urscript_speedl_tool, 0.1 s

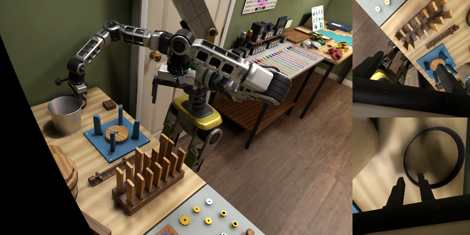R -401 802 1053, -7 99 7, -67 -10 73, 28. L 54 472 665, 0 100 0, -99 0 12, 110. Base. Camera 864, 9 62 78, 99 -14 0

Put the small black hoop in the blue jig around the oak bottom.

speedl(in_tool([0.007, -0.013, 0.012, 0.00, 0.00, 0.00]), a=5) # right
rq_move(190) # right
speedl(in_tool([0.000, 0.000, 0.000, 0.00, 0.00, 0.00]), a=5) # left
rq_move(0) # left
set_base([0.000, 0.000, 0.00])
